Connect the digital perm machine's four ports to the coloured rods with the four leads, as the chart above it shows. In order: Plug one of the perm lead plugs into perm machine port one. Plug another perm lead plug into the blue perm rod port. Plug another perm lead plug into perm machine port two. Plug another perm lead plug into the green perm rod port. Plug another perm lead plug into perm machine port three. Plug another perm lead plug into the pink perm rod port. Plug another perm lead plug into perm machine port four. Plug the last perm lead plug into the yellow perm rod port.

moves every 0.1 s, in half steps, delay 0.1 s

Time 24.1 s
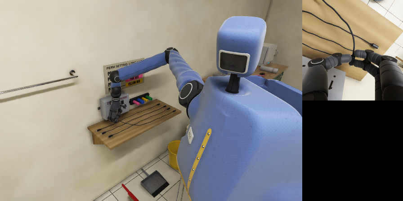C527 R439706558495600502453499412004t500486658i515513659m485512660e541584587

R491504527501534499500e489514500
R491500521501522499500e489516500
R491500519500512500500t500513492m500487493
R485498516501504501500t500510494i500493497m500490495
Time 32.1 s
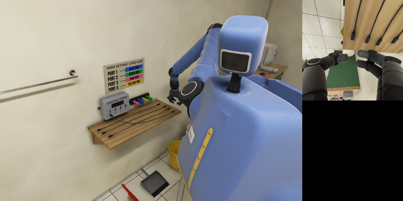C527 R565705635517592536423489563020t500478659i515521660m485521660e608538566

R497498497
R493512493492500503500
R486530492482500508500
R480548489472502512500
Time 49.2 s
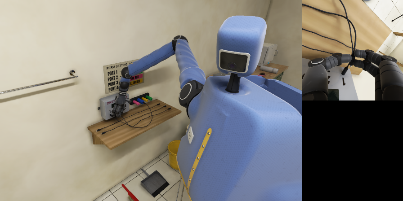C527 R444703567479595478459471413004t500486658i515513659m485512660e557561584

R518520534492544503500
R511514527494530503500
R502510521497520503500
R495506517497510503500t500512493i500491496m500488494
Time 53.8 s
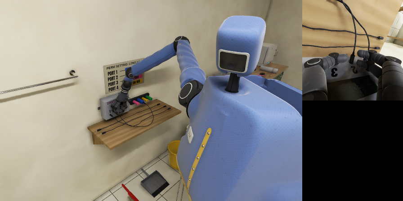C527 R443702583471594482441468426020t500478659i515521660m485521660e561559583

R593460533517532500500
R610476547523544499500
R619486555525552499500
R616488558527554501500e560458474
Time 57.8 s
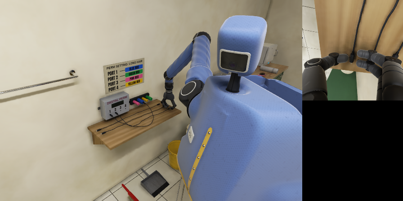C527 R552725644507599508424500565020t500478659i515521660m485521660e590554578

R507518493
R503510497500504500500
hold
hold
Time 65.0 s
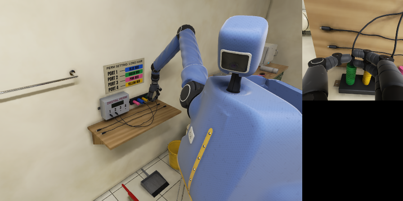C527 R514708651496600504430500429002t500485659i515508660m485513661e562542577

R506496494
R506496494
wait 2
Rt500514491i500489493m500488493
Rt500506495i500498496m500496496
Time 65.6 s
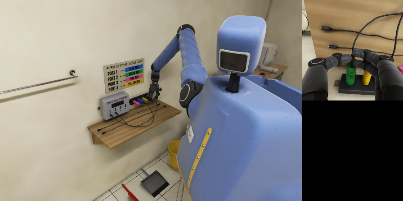C527 R514708651496600504430500429002t500485659i515508660m485513661e562542577

Rt500496498i500508499m500505498
Rt500493500i500512500m500508500
Rt500492501i500512501m500508501
Rt500494501i500507501m500505501
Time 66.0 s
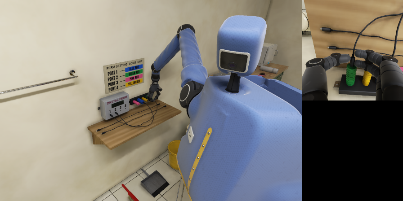C527 R514708651497600504430500429016t500480658i515518660m485519660e562542577

Rt500498500
hold
R504486496
R508466491
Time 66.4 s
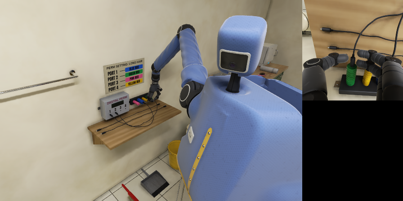C527 R515707651497600504430500429021t500478658i515521660m485521660e563541577

R504448473501496501500
R490444446507488501500
R467452422514478500500
R438472400521466501500
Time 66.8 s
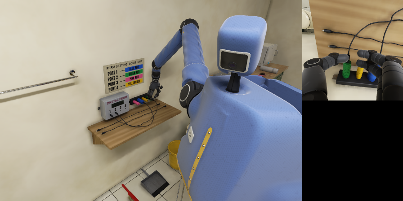C527 R512697641495599509436504423021t500478658i515521660m485521660e566530571

R421488386524460501500
R418494386524458501500
R418492386524458504500
R417494385523458505500
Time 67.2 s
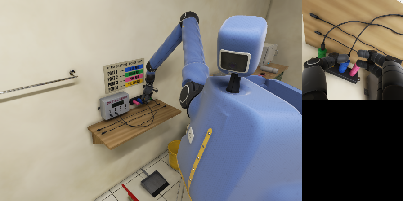C527 R495695618489596525462519410021t500478658i515521660m485521660e562522566

R417494385521456504500
R417498387517456502500
R414500390513456504500
R413504392509456505500
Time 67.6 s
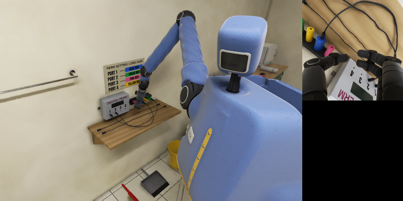C527 R476695594478592533492531405021t500478658i515521660m485521660e556523567

R413506395504456504500
R411510396500454503500
R407512398497452503500
R410516400494454503500
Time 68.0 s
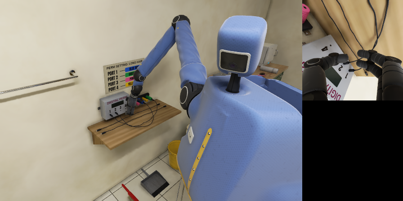C527 R456697572466591525523533409021t500478658i515521660m485521660e549531571

R409518402492454503500
R406518405490452502500
R407518409490452502500
R412516410490454502500
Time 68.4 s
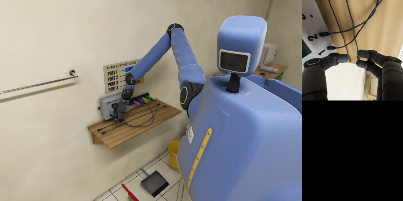C527 R436702551461592506553528420021t500478658i515521660m485521660e542546578

R425514423490462502500
R443510441493472502500
R465504464496484502500
R488498483
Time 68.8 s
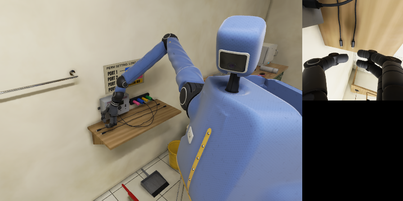C527 R423705539460592493569525432021t500478658i515521660m485521660e537560582

R500496494499498501500
R504496498
hold
hold
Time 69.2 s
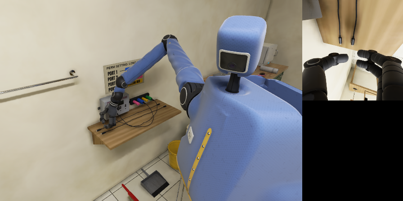C527 R423705538460591492569525432021t500478658i515521660m485521660e537560582

hold
R497516503501500487500
R493532510501498476500
R492534512501498476500
R496526510501500482500
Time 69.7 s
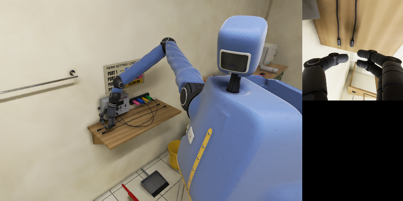C527 R421709540470595492572518433021t500478658i515521660m485521660e532572584

R499520507501500484500
R500518506501500484500
R499518507502500483500
R499522507501500482500
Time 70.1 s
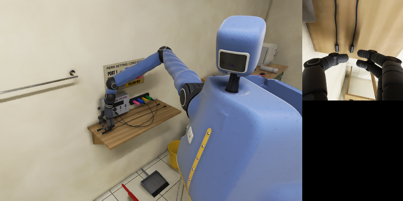C527 R421714541481598492574509434021t500478658i515521660m485521660e529589586

R500534508500500483500e490676496
R502542507501498484500e486664486
R506538494503494489500e481608485
R514530483503492494500e486540492
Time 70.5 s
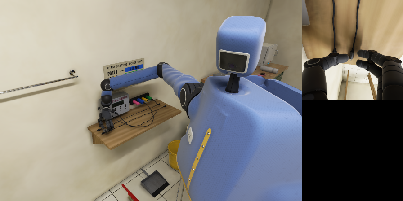C527 R420722543492599491576500435021t500478658i515521660m485521660e527617584

R512520484503492500500e494510497
R508520491e497514497
R504514498e497514497
hold
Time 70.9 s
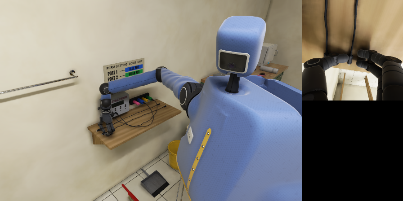C527 R422727541493599492579500438020t500478658i515521659m485521660e526618584

Ri500500501
R503502500500498500500
Ri500500502
R501500499500500500500
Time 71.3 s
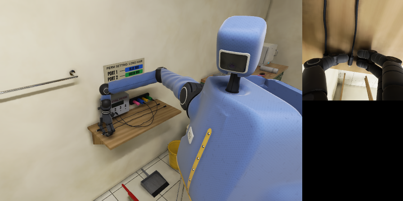C527 R422728541494599492579500439020t500478658i515520659m485521660e526618584

Ri500501503
hold
Rt500502501i500499503m500497500
Rt500505500i500496501m500495499
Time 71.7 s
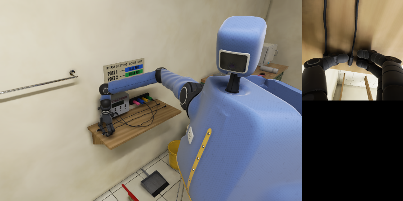C527 R422728541494600492579500438020t500478658i515520659m485521660e526619584

Rm500495500
Rt500504500i500496501m500495500
Rt500503500i500496501m500495500
Rt500503500m500495500
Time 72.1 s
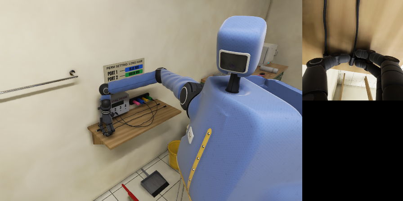C527 R422728541494600492579500438010t500483659i515515659m485515660e526619584

Rt500499500i500496501m500498500
Rt500500499i500500501
Rt500506497i500496499m500494497
Rt500512493i500492496m500490494
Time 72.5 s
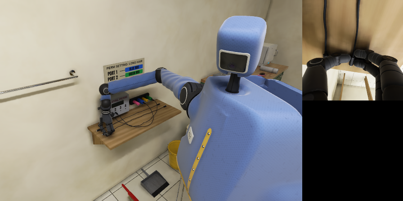C527 R422728541494600492579500438008t500483658i515513659m485513660e526619584

Rt500515492i500490495m500488493
Ri500489495
Rm500488494
hold
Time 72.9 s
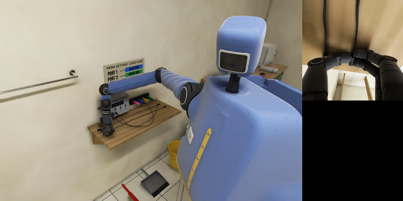C527 R422728541494599492579500438004t500486657i515512658m485512660e526619584

hold
R503488500
R504476501500504500500
R510464510497514500500
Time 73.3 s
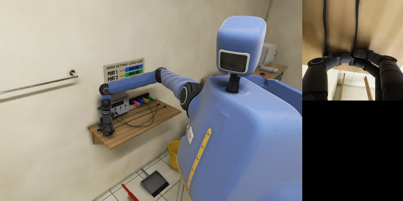C527 R422727541494599492579500438004t500486658i515512659m485512660e526617584

R519456521496524499500
R528446529494532497500
R532440536491540495500e519364507
R536434543489548495500e525356499
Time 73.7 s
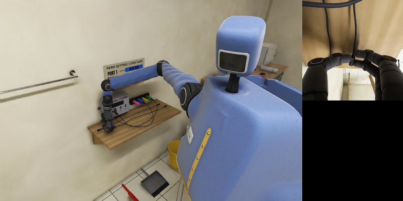C527 R426718546494599490565497424004t500486658i515512659m485512660e530594586

R539430546489552495500
R544430550489556495500
R547440553487558496500
R548452554486560498500
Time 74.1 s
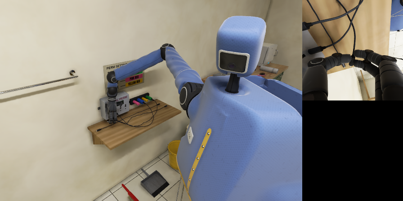C527 R434705556493599485531488406004t500486658i515512659m485512660e538566584

R548468554486558498500
R548484554487558499500
R549500553487558502500
R549512550486558503500
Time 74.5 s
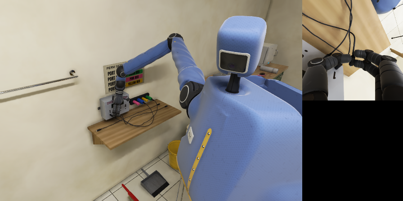C527 R443700567487597480489479403004t500486658i515512659m485512660e550555582

R551518548486560503500
R548522546489556503500
R542522540490548504500
R531516535493536504500
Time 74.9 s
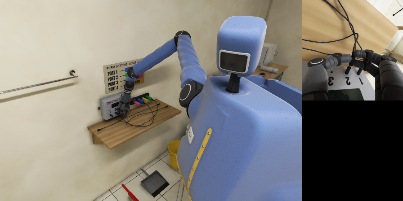C527 R453704577477595479451469418004t500486658i515512659m485512660e561553581

R516512526494526503500
R502508521499514501500
R492504517500506500500
R489502514
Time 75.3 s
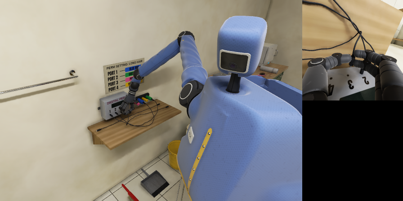C527 R455707583472594480439466428004t500486658i515512659m485512660e563554582

hold
hold
hold
hold
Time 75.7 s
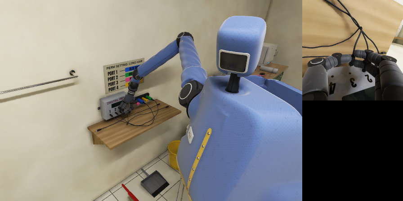C527 R454708585472594480439466428004t500486658i515512659m485512660e563555582

hold
hold
R489498512501496501500
R479498522502492504500
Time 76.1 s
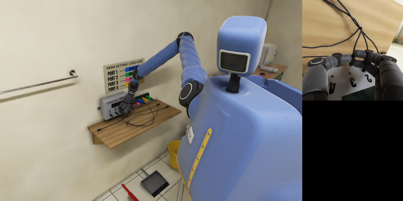C527 R453708586472594480440466428004t500486658i515512659m485512660e562555582

R479498519
R486496514501496501500
R490496510
R492496509
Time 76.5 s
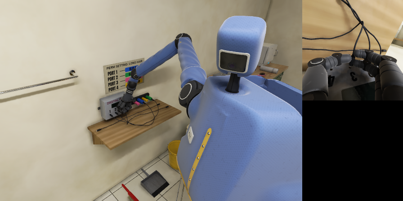C527 R449708590471593479443466425004t500485658i515512659m485512660e559557583

R490496507
R489496509
R489496512
R488496513
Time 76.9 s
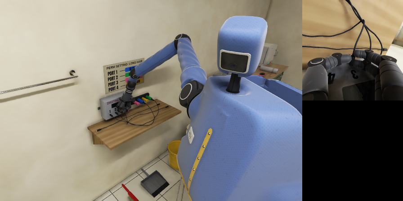C527 R448708591471593479443466425004t500486658i515512659m485512660e558559583

R486494512
R490496507t500514492i500489495m500487494
hold
hold
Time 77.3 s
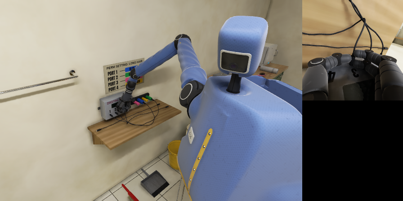C527 R447708592470593480443466425004t500486658i515512659m485512660e558559583

hold
hold
R496496502
R500496497
R501498496
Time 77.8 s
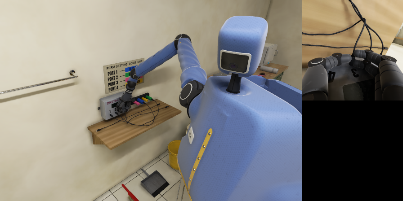C527 R447708592470593480443466425004t500485658i515512659m485512660e559558583

R504498496
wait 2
Rt500513492i500491495m500489494
Rt500505496i500498498m500497497
Rt500496500i500506500m500505499
Rt500493501i500508501m500508500
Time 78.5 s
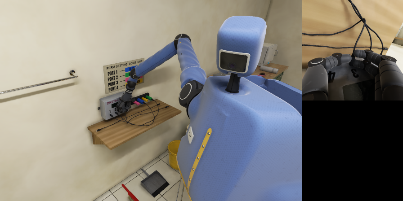C527 R447708591470593480443466425005t500485658i515513659m485513660e559558583

Rt500492502i500509501m500509501
Rt500494501i500506501m500506501
Rt500498500i500502500m500502500
hold
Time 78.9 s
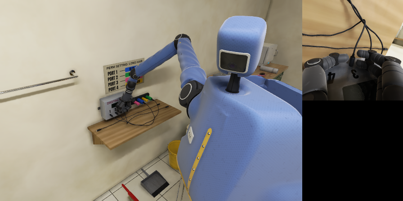C527 R448708591471593479443466425021t500477659i515521660m485521660e559558583

R507486498
R516466498
R535450503503506500500
R561446511507516498500
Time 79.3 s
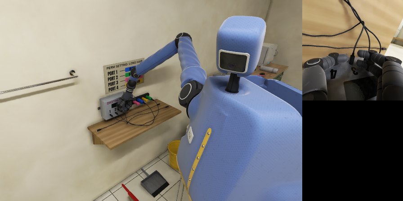C527 R451703592471594481442466426021t500478659i515521660m485521660e563553582

R586454526516530498500
R604472541523544499500
R610484550525552499500
R610488553527554498500
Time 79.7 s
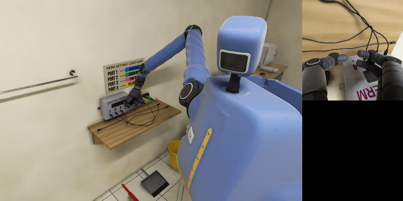C527 R471697600469595503422476442021t500478659i515521660m485521660e577540575

R610490555528556496500
R610492558528558496500
R613496564523558497500
R613500569520560497500
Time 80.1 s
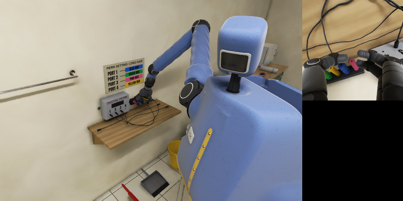C527 R494695614478592532404485476021t500478659i515521660m485521660e585533570

R612508574514560497500
R608514578510560498500
R608518584504562498500
R605520587500562500500
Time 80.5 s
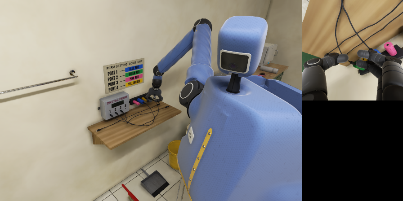C527 R518698631496590544403486518021t500478659i515521660m485521660e586533570

R601522588497560500500
R597524584496558502500
R581520569497548500500
R564514552497536500500
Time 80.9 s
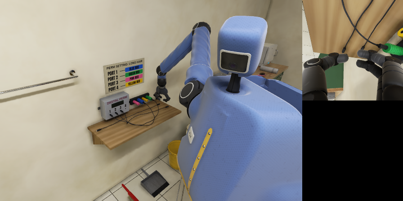C527 R539704649512591539418486556021t500478659i515521660m485521660e585539573

R536506529499522499500
R514500511
hold
R499496499
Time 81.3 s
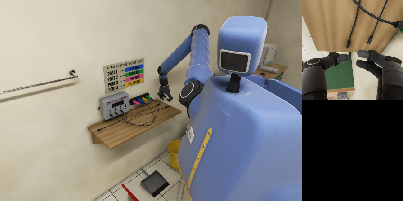C527 R544705653516591537424487564021t500478659i515521660m485521660e585541574

hold
hold
hold
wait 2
R498496496
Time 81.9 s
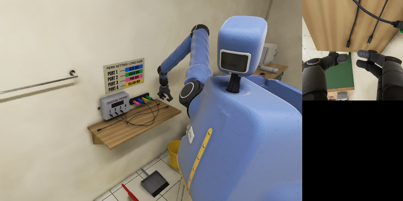C527 R544705653516591537424487564021t500478659i515521660m485521660e584541574

hold
hold
hold
R503516500490502504500
R509540503479504508500
